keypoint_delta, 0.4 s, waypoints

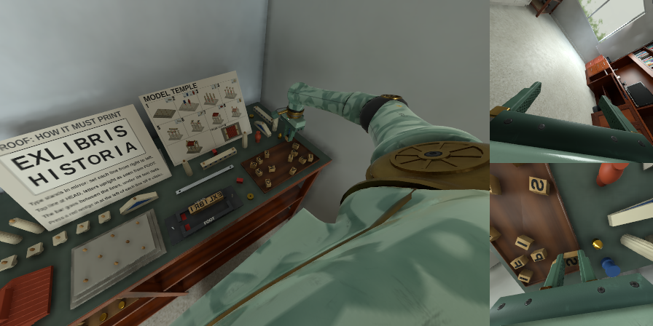R 204 524 583, 0 100 -1, -42 1 91, 25. L -239 755 -382, 29 25 -93, -66 -65 -38, 110. Base. Head -38 51. Camera 1381, 0 78 63, 100 0 0

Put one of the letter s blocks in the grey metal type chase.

R423482433497499507504499490 L500500500 B500500500
